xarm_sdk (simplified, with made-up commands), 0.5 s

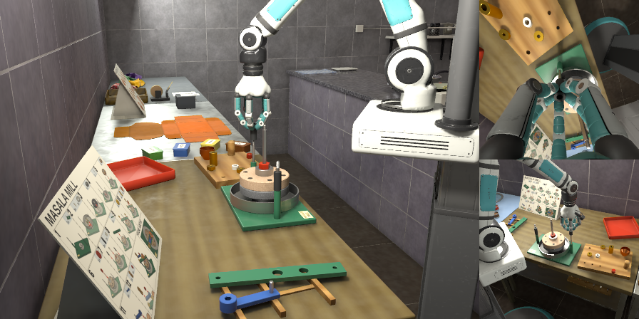R 484 39 1067, 0 -1 -100, -68 73 -1, 14, tips 0 -15 146, 16 -5 146, 10 13 145, -9 11 146, -13 -4 146. Base. Camera 12 1288 1375, 37 -88 -30, -93 -38 -1
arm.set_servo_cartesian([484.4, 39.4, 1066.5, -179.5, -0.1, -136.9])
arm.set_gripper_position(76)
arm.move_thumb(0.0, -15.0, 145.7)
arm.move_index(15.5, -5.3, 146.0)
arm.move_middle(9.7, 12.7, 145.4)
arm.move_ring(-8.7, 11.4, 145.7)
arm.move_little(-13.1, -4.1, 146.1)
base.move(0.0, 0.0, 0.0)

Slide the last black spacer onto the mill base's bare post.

arm.set_servo_cartesian([483.9, 40.0, 1036.7, -179.5, 0.0, -136.9])
arm.set_gripper_position(0)
arm.move_thumb(0.0, -1.0, 137.0)
arm.move_index(-4.4, 0.1, 134.0)
arm.move_middle(-0.5, -2.1, 134.4)
arm.move_ring(2.3, -4.6, 133.8)
arm.move_little(6.6, 1.5, 133.6)
